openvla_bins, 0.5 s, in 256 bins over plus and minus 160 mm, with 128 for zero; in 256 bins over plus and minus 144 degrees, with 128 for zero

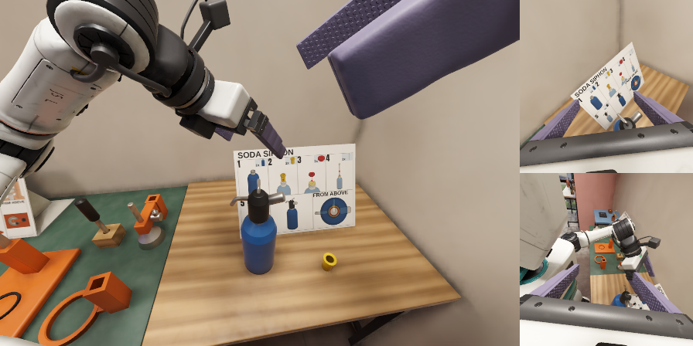R 45 -76 110, -81 42 41, 9 -61 79, 128. L -18 -66 371, 40 23 89, 82 34 -45, 128. Base. Camera 542, 0 -80 -60

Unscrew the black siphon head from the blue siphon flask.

128 128 128 128 128 128 255 127 128 128 128 128 128 255 128 128 126
